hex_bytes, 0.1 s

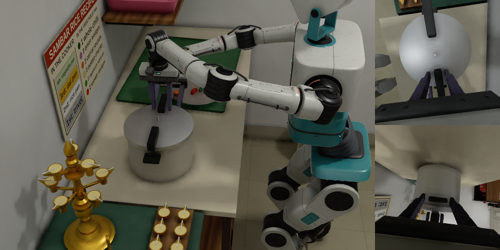R -108 1057 1432, -13 34 -93, 99 -1 -14, 80. L -116 987 1358, 0 100 0, -99 0 13, 46. Base. Camera 1190, -2 62 78, 100 3 0

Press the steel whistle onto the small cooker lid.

8368326E4800800800A448907267C3800800800A3E800800800
